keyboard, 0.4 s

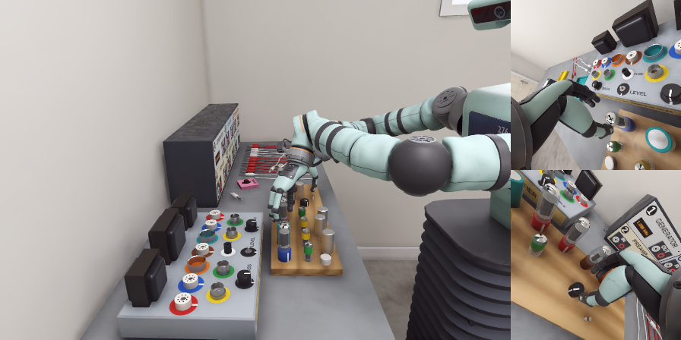R 141 415 941, 0 100 0, -99 0 16, 40, tips 13 13 105, 18 65 106, 4 66 106. L 53 349 659, 0 100 -1, 58 0 81, 46, tips 12 -10 104, 18 -69 106, 4 -69 105. Base. Camera 494, -1 35 94, 100 3 0

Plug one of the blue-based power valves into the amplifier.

L> r1 s1 q12 j1 x1
